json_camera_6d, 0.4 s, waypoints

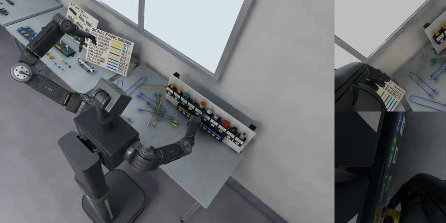R 180 61 1665, -23 -46 86, 24 83 51, 3, tips 13 27 90, 15 47 93, 5 38 53, -9 36 47, -18 35 43. L -444 -361 1212, -13 60 79, -65 55 -52, 81, tips 13 10 103, 18 -89 104, 3 -90 105, -11 -90 102, -24 -88 86. Base. Camera 1390, 13 -60 -79
{"right": {"position": [0.180, 0.061, 1.665], "rotation": [0.944, -0.321, 0.078, 0.240, 0.829, 0.505], "gripper": 0.003, "thumb": [0.013, 0.027, 0.090], "index": [0.015, 0.047, 0.093], "middle": [0.005, 0.038, 0.053], "ring": [-0.009, 0.036, 0.047], "little": [-0.018, 0.035, 0.043]}, "left": {"position": [-0.444, -0.361, 1.212], "rotation": [0.747, 0.583, -0.321, -0.653, 0.551, -0.519], "gripper": 0.081, "thumb": [0.013, 0.010, 0.103], "index": [0.018, -0.089, 0.104], "middle": [0.003, -0.090, 0.105], "ring": [-0.011, -0.090, 0.102], "little": [-0.024, -0.088, 0.086]}, "base": [0.000, 0.000, 0.000]}

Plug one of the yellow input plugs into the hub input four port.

{"right": {"position": [0.182, 0.058, 1.665], "rotation": [0.944, -0.321, 0.079, 0.240, 0.830, 0.504], "gripper": 0.003, "thumb": [0.013, 0.026, 0.090], "index": [0.015, 0.047, 0.093], "middle": [0.005, 0.038, 0.052], "ring": [-0.009, 0.036, 0.047], "little": [-0.018, 0.034, 0.044]}, "left": {"position": [-0.443, -0.361, 1.213], "rotation": [0.746, 0.584, -0.320, -0.653, 0.551, -0.519], "gripper": 0.081, "thumb": [0.013, 0.010, 0.103], "index": [0.018, -0.089, 0.104], "middle": [0.003, -0.090, 0.105], "ring": [-0.011, -0.090, 0.102], "little": [-0.024, -0.088, 0.086]}, "base": [0.000, 0.000, 0.000]}
